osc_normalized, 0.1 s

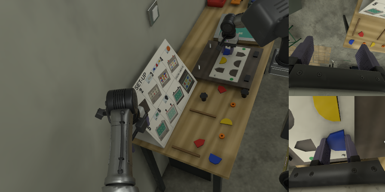R 446 -623 46, 0 1 -100, 100 0 0, 34. L 521 160 341, 0 0 -100, 0 -100 0, 94. Base. Camera 169 467 1041, 43 -49 -75, -87 -46 -20

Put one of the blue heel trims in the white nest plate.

[0.000, 0.000, 0.000, -0.005, 0.005, 0.000, 0.49, 0.000, 0.000, 0.000, 0.000, 0.000, 0.000, -1.00, 0.000, 0.000, 0.000]
